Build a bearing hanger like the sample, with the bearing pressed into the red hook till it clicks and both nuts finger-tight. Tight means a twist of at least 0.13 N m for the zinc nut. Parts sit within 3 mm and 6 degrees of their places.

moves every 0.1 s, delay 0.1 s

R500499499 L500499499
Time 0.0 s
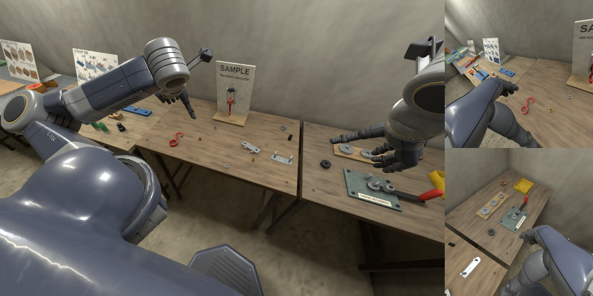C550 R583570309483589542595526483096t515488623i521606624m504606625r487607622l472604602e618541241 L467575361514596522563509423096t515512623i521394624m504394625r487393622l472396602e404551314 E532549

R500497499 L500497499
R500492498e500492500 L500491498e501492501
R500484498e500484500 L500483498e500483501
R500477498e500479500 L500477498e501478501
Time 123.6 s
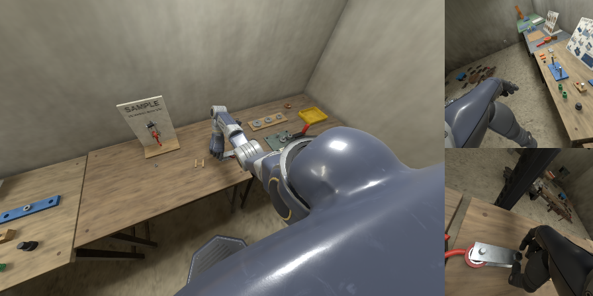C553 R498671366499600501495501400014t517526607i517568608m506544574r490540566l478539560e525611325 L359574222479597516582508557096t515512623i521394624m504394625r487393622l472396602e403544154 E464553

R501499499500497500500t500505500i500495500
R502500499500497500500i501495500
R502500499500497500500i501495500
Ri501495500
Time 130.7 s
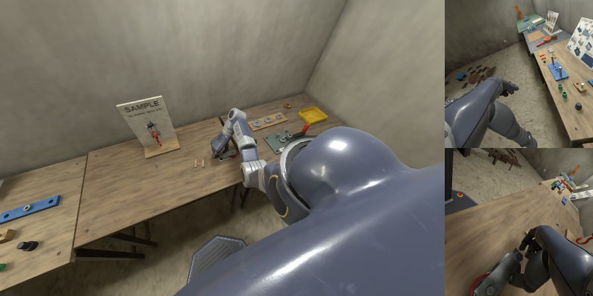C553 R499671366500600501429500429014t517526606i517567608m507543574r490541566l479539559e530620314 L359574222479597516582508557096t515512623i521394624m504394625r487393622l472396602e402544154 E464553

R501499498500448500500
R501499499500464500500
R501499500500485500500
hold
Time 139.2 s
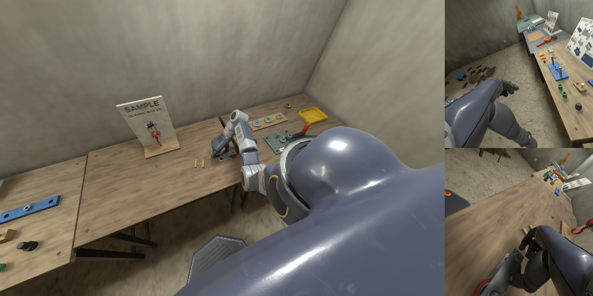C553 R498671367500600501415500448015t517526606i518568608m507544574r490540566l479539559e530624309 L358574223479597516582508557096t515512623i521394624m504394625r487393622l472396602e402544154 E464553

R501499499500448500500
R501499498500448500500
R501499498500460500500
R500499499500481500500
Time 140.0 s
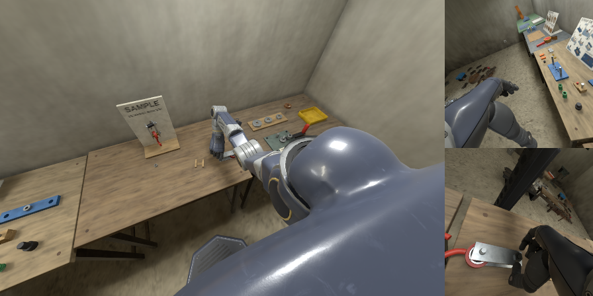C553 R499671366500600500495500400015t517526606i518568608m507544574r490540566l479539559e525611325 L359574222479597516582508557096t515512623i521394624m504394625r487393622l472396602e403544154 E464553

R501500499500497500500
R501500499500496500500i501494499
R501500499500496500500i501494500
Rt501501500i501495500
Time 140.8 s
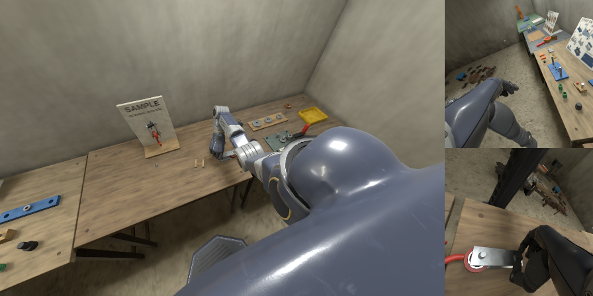C553 R499671366500600500477500403007t517530606i518560607m507544573r490540565l479539559e526611324 L359574222479597516582508557096t515512623i521394624m504394625r487393622l472396602e403544154 E464553

R502500501500553501500m500500497r500500497l501501497
R502500500500553500500m500500497r500500497
R502500500500553500500t500501499m500500497l500501498
R502500499500553500500m500500497r500500497l500500498
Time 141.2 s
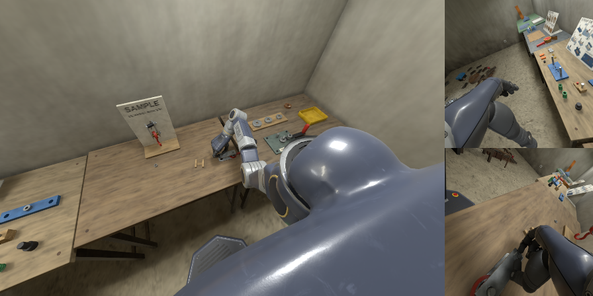C553 R499671367500600500419500441005t518532606i519560608m507544570r491540562l479540555e530622312 L359574222479597516582508557096t515512623i521394624m504394625r487393622l472396602e402544154 E464553

R502501499500553500500
R502501499500553500500m500500497r499501498l500501498
R502501499500553500500
R502501499500552500500
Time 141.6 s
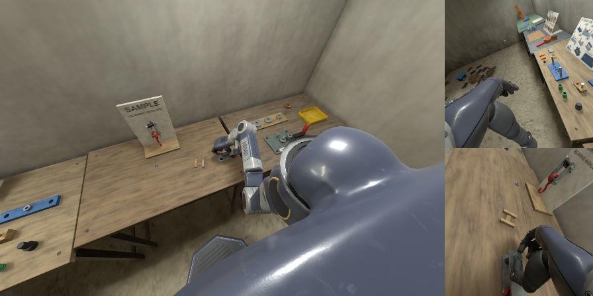C553 R499671367500600500404500529006t517531606i519560608m507544566r490541558l479541553e531631291 L359574223479597516582508557096t515512623i521394624m504394625r487393622l472396602e402544155 E464553

R502501499500550500500r500501499
R502501499501546500500
R501500498501543500500
R501500498500541500500
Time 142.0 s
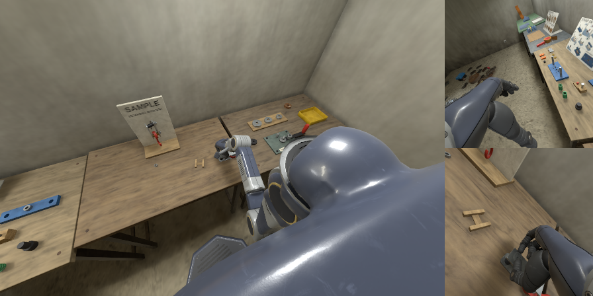C553 R500671367499600500449500586006t518531606i519560608m507544565r490542558l478542552e534634274 L358574223479597516582508557096t515512623i521394624m504394625r487393622l472396602e402544155 E464553

R501501499500540500500
R500501499500541500500
R500501499500544500500
R500501499499548500500
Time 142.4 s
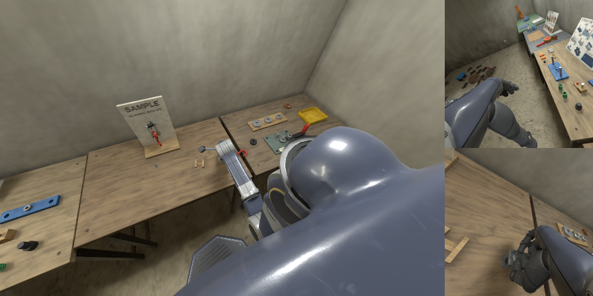C553 R500671367499600500509500600006t517531606i519560608m507544565r490542558l478542552e536634272 L358574223479597516582508557096t515512623i521394624m504394625r487393622l472396602e402544155 E464553

R500501499499551500500
R499501499499552499500
R499500499499553499500
R500500499499553500500
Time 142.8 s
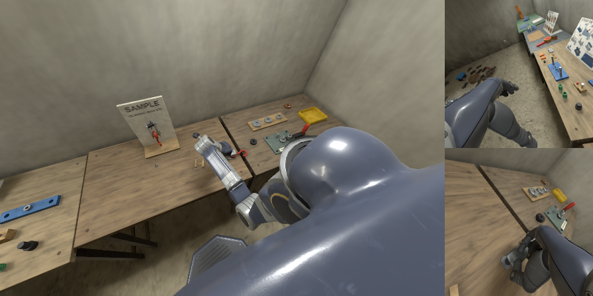C553 R500671367499600501576500564006t517531606i519560608m507544565r490542558l478542552e527633283 L358574223479597516582508557096t515512623i521394624m504394625r487393622l472396602e402544155 E464553

R500501499499553500500i500495497r500501500
R500501498499554500500
R500500498499554501500
R500500499498553501500
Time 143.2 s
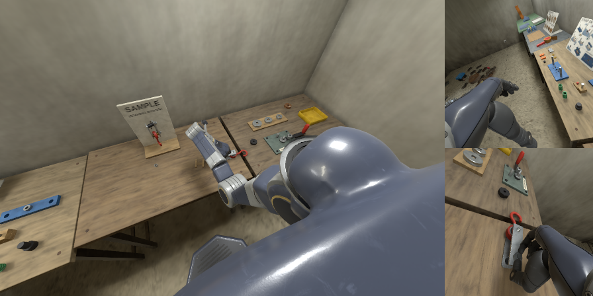C553 R500671366500600501599500488006t518531606i518559608m507544565r490542558l478542552e512625298 L359574223479597516582508557096t515512623i521394624m504394625r487393622l472396602e403544155 E464553

R500500499498539501500
R500500499499517500500
hold
hold
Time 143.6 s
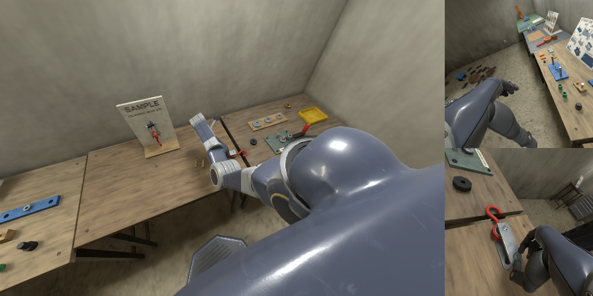C553 R499671366500600500584500446006t518531606i518559608m507544565r490542558l478542552e504616309 L359574222479597516582508557096t515512623i521394624m504394625r487393622l472396602e403544154 E464553

hold
Rt500501500i501498499
Rt500499500i500501500
Rt500498500i500502500
R502500500t499496501i499503500
Rt499495502i499504500
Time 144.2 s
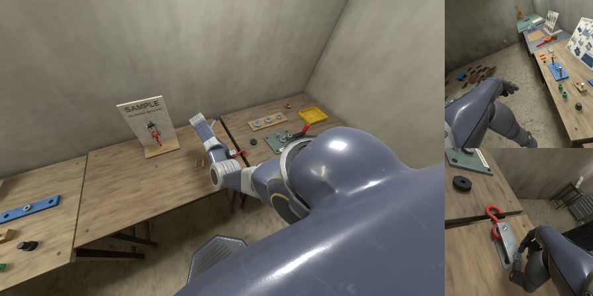C553 R499671366500600500584500446008t518530606i518561608m507544565r490542558l478542552e504616309 L359574222479597516582508557096t515512623i521394624m504394625r487393622l472396602e403544154 E464553

Rt499496500i499506500m500500503r500500502l500499502
Rt500499499m500499506r500498503
Rm500500506r500498504l501498503
R501499500501486501500m499500505r500500502l501499503
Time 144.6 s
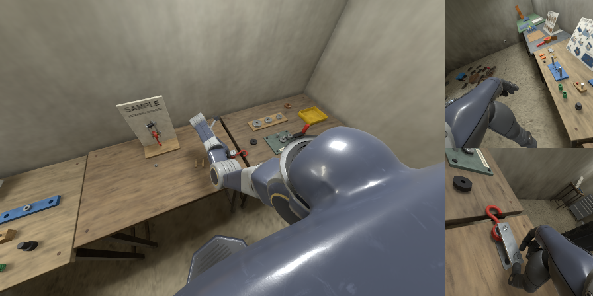C553 R499671366500600500584500446014t517526606i517567608m507543569r490541560l478540554e504616309 L359574222479597516582508557096t515512623i521394624m504394625r487393622l472396602e403544154 E464553

R502500500501465501500m499500503r500500502l500500502
R503500499500452500500m500500502r500500502l500500502
R502499499500448499500r500500502
R502500500501447500500m500500501r500500502l500500502
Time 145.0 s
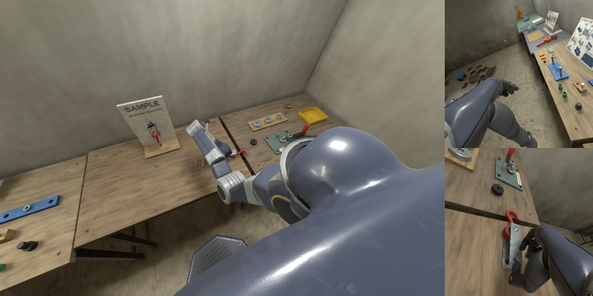C553 R500671366499600500600501498014t517526606i517568608m506543573r490541563l478540557e510623300 L359574222479597516582508557096t515512623i521394624m504394625r487393622l472396602e403544154 E464553

R502501500500447500500r500500502l500500502
R502500500500448500500
R501500501501448500500r500499501
R501500501501448500500
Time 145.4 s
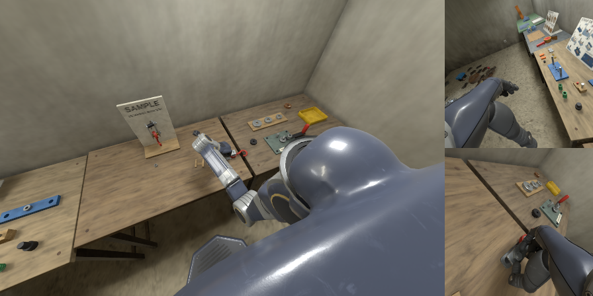C553 R500671366500600500570501571014t517526606i517568608m506543574r490541565l478539559e525632285 L359574223479597516582508557096t515512623i521394624m504394625r487393622l472396602e403544155 E464553

R502500501500450501500r500500501
R502500501500452501500
R502500502501455501500
R501500502501458501500
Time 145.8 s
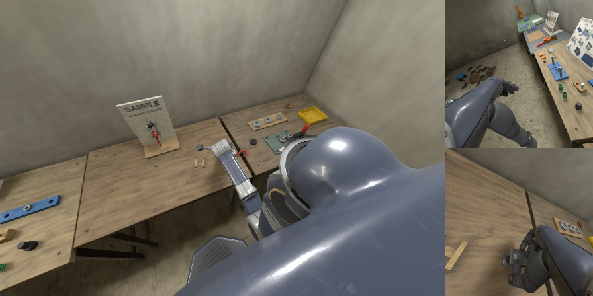C553 R500671366500600499502501600014t517526606i517568608m506543574r490540566l478540559e535634273 L358574223479597516582508557096t515512623i521394624m504394625r487393622l472396602e402544155 E464553

R501500502500459500500
R502500501500459500500
R501500501500457501500
R501500501500454501500
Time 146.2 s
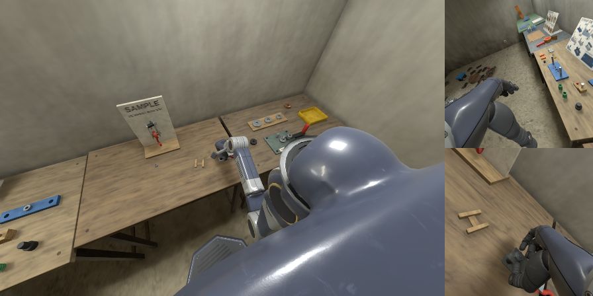C553 R500671367500600499442501582014t517526606i517568608m506543574r490540566l478540559e535634273 L358574223479597516582508557096t515512623i521394624m504394625r487393622l472396602e402544155 E464553

R501500501500452501500
R500500500500449501500
R500499500500448500500
R500499499500447500500
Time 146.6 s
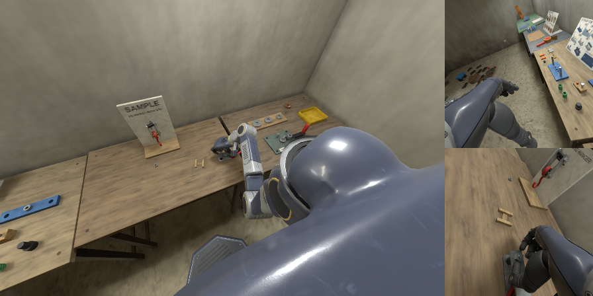C553 R499671367500600500402500520014t517526606i517568608m506543574r490540566l478540559e531632288 L358574223479597516582508557096t515512623i521394624m504394625r487393622l472396602e402544155 E464553

R500500499500447500500
R501499499500447500500
R501499498500448500500
R501499498500448500500
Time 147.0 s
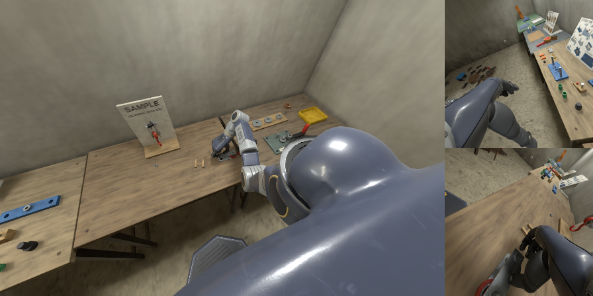C553 R499671367499600500418500443014t517526606i517568608m506543574r490540566l478540559e530624309 L358574223479597516582508557096t515512623i521394624m504394625r487393622l472396602e402544154 E464553

R501499498500448500500
R501499499500448500500
R501499499501456500500
R500499499500477500500
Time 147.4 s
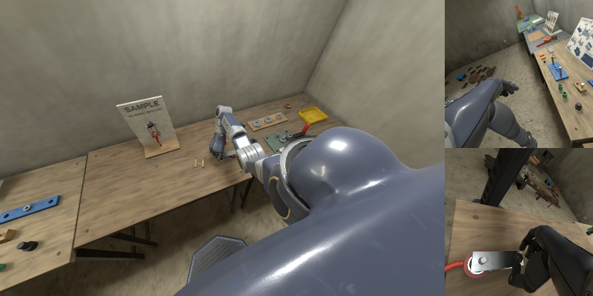C553 R499671366500600500474500403014t517526606i517568608m506543574r490540566l478540559e527613323 L359574222479597516582508557096t515512623i521394624m504394625r487393622l472396602e402544154 E464553

R501500499500494500500
hold
R501500499
R500499499500499500500t500505500i500495500
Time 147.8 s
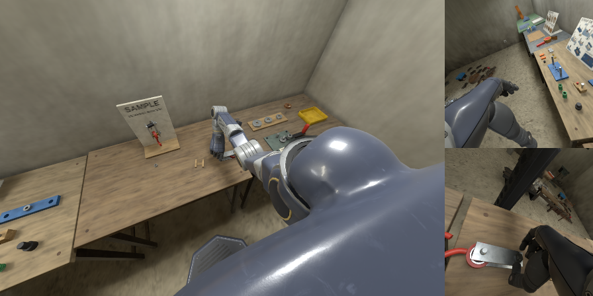C553 R499671366500600500495500400014t517526606i517568608m506543574r490540566l478540559e525611325 L359574222479597516582508557096t515512623i521394624m504394625r487393622l472396602e403544154 E464553

R500499499500498500500
R501500500500497500500i501495500
R501500500500496500500t500499500i501495500
R501500500500496500500t500497500i501495500
